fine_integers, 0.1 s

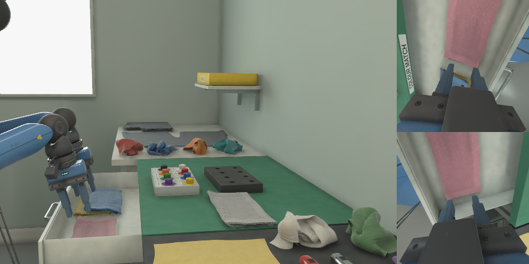R 336 -34 816, 25 1 -97, 97 0 25, 38. L 338 146 815, 25 0 -97, -97 0 -25, 38. Base. Camera 450 -1079 1181, 19 97 -15, 98 -19 1
33642,-3379,81575,20947,20883,2681,3827,33831,14602,81548,-20822,20918,-2647,3767,0,0,0

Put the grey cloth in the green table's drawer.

36073,-3351,83964,20951,20870,2648,3827,36307,14597,83976,-20825,20933,-2598,3767,0,1,0
